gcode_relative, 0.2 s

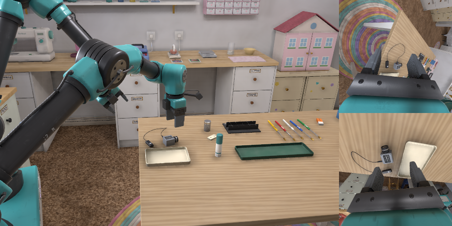R 684 192 925, 1 0 -100, 4 -100 0, 64. L 495 364 962, 56 33 -76, 80 2 60, 64. Camera 232 -782 1433, 37 84 -41, 92 -40 0

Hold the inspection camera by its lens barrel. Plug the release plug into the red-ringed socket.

T1 G91 G1 X-11.7 Y-11.4 Z22.0 A0.0 B0.1 C0.5 S64.3
